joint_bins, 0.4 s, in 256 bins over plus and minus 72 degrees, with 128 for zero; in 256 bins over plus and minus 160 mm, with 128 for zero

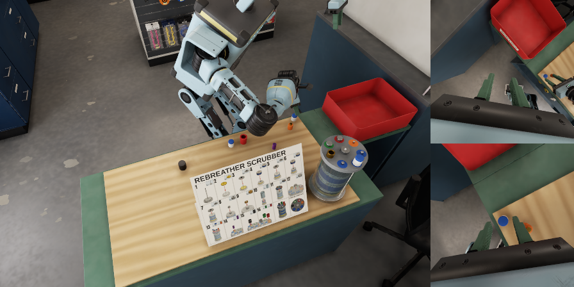R joints 97 24 -96 119 49 -79 65, 414 -15 88, 29 18 -94, 55 -84 1, 44. L joints 148 67 -97 120 101 -92 45, 453 312 372, 25 -4 -97, -14 -99 0, 34. Torso joints 400. Base. Camera 597 -1059 1084, -34 53 -78, 87 49 -5

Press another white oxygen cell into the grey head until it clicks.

126 128 127 127 126 129 128 103 128 128 128 128 128 128 128 80 128 128 128 128
